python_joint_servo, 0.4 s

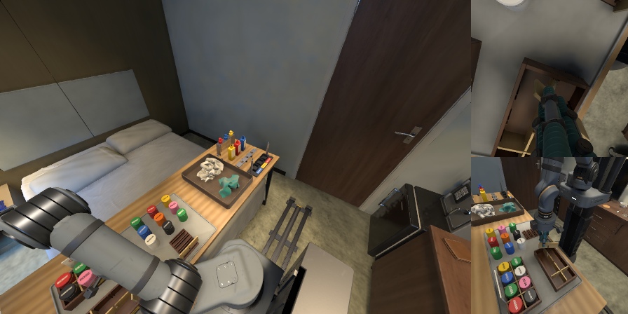R joints -55 38 43 125 -6 15 41, 442 213 117, 0 -1 -100, -44 -90 1, 10. Torso joints 850. Base. Camera -10 102 913, 46 -61 -65, -79 -61 0
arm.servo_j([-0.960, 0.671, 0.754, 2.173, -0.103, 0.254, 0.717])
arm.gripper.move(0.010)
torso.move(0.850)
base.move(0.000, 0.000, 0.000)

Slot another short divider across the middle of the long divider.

arm.servo_j([-0.962, 0.494, 0.807, 1.997, -0.113, 0.394, 0.531])
arm.gripper.move(0.000)
